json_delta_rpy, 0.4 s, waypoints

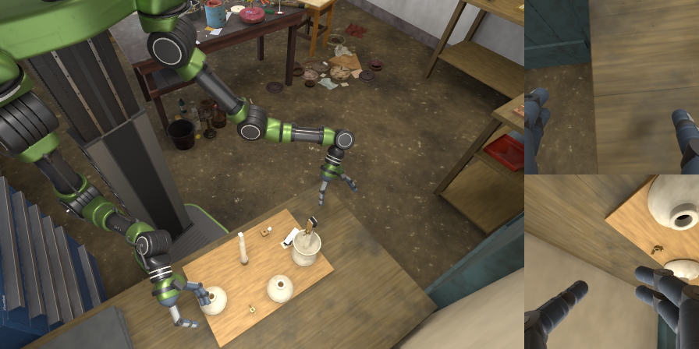R 555 -207 974, 71 13 -69, -43 86 -28, 50, tips 0 -34 146, 12 33 147, -12 33 147. L 619 457 874, 49 -12 -86, -44 -89 -13, 126, tips 0 75 145, 12 -74 147, -12 -74 147. Base. Camera 826 -237 1890, -40 45 -80, 76 65 -1

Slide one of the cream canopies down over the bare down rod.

{"right": {"position": {"x": -50.0, "y": 52.3, "z": -61.1}, "rotation": {"roll": 4.2, "pitch": 27.1, "yaw": -4.0}, "thumb": {"thumb_x": 0.0, "thumb_y": -0.4, "thumb_z": -0.1}, "index": {"index_x": 0.0, "index_y": -0.4, "index_z": -0.1}, "middle": {"middle_x": 0.0, "middle_y": -0.4, "middle_z": -0.1}}, "left": {"position": {"x": -0.2, "y": 0.1, "z": 0.0}, "rotation": {"roll": 0.0, "pitch": 0.1, "yaw": 0.0}}, "base": {"forward": -0.1, "left": 0.0, "turn_left": 0.0}}
